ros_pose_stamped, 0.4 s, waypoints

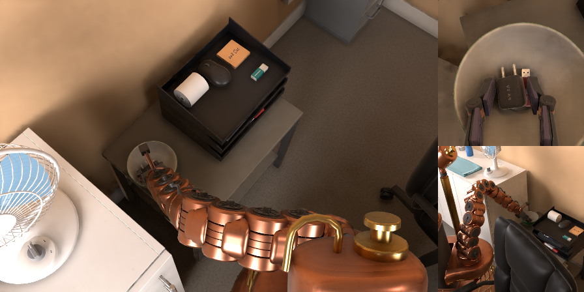R 448 488 499, 55 28 -79, 45 -89 0, 44. Camera -60 354 1752, 41 -6 -91, -9 -100 3
pose: {position: {x: 0.4477, y: 0.4875, z: 0.4991}, orientation: {x: -0.919, y: -0.221, z: -0.318, w: 0.076}}
gripper: {position: 0.0440}

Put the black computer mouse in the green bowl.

pose: {position: {x: 0.4647, y: 0.4663, z: 0.5907}, orientation: {x: -0.910, y: -0.234, z: -0.332, w: 0.087}}
